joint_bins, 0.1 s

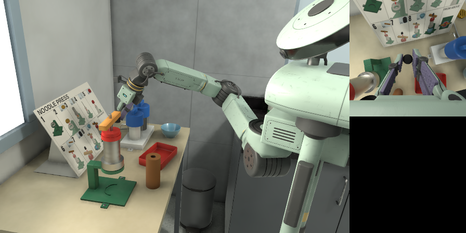R joints 48 103 -66 104 -94 89 47, 791 66 230, 50 10 -86, 19 -98 0, 23. Torso joints 617. Base. Camera 45 782 644, 52 -77 -37, -82 -57 4

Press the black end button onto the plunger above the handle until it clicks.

122 135 133 122 135 132 125 26 128 128 128 128
